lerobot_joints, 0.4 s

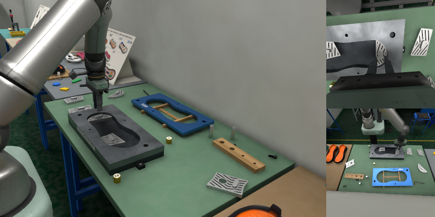R joints -14 48 42 96 -39 52 -108, 444 373 82, 0 0 -100, 2 100 0, 20. Torso joints 520. Base. Camera 53 -564 538, 55 72 -42, 80 -59 4
{"j1.pos": -13.5, "j2.pos": 47.8, "j3.pos": 42.0, "j4.pos": 96.1, "j5.pos": -38.9, "j6.pos": 51.6, "j7.pos": -107.6, "grip.pos": 18, "t1.pos": 519.7, "forward.pos": 0.0, "left.pos": 0.0, "turn_left.pos": 0.0}

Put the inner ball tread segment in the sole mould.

{"j1.pos": -13.7, "j2.pos": 48.0, "j3.pos": 42.0, "j4.pos": 95.8, "j5.pos": -38.9, "j6.pos": 51.9, "j7.pos": -107.6, "grip.pos": 18, "t1.pos": 519.7, "forward.pos": 0.1, "left.pos": 16.9, "turn_left.pos": 0.0}
